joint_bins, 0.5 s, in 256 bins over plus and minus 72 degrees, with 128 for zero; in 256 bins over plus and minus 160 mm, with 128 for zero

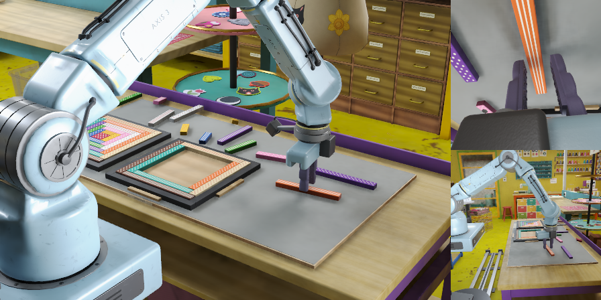R joints 3 54 -13 94 9 40 44, 604 -117 753, 0 0 -100, -99 -15 0, 25. Torso joints 475. Base. Camera -446 -706 1352, 73 55 -41, 60 -80 -1

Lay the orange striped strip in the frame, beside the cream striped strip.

128 129 128 128 129 127 128 89 128 128 128 128
